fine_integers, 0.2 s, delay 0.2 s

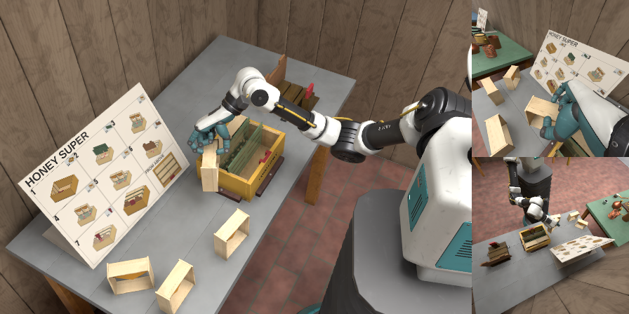R 527 -245 228, -6 49 -87, 99 14 1, 20, tips 17 22 107, 17 69 108, 7 44 63, -10 43 56, -22 42 51. Base. Camera 323 542 1163, 11 -64 -76, -99 -17 0
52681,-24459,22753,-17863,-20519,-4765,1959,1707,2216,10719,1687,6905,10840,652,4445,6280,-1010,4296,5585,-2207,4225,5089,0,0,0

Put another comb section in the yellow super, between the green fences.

50468,-31866,22692,-21097,-17808,-5615,448,1754,2762,10454,1803,6164,10535,652,4447,6271,-1040,4235,5612,-2154,4182,5118,1,-14,0
